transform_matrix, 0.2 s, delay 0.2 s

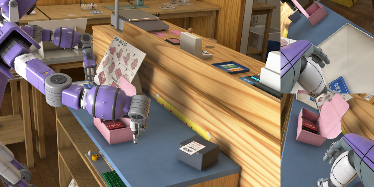R 429 -545 928, 7 12 -99, 47 87 14, 40, tips 15 20 124, 24 74 125, 7 75 125, -10 40 66. L 523 288 866, 0 -1 -100, 4 100 -1, 64, tips 15 -7 124, 24 -86 125, 6 -86 125, -10 -40 66. Base. Camera -177 -1813 1670, 41 83 -37, 90 -43 3
right matrix: -0.878 0.474 0.069 0.429 0.479 0.869 0.122 -0.545 -0.002 0.140 -0.990 0.928; gripper: 0.040; thumb: 0.015 0.020 0.124; index: 0.024 0.074 0.125; middle: 0.007 0.075 0.125; ring: -0.010 0.040 0.066
left matrix: -0.999 0.039 0.001 0.523 0.039 0.999 -0.010 0.288 -0.001 -0.010 -1.000 0.866; gripper: 0.064; thumb: 0.015 -0.007 0.124; index: 0.024 -0.086 0.125; middle: 0.006 -0.086 0.125; ring: -0.010 -0.040 0.066
base: 0.000 0.000 0.000

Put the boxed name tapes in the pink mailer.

right thumb: 0.015 0.019 0.124; ring: -0.010 0.041 0.066
left matrix: -0.999 0.048 0.002 0.529 0.048 0.999 -0.001 0.311 -0.002 -0.001 -1.000 0.864; middle: 0.006 -0.087 0.125; ring: -0.010 -0.040 0.065
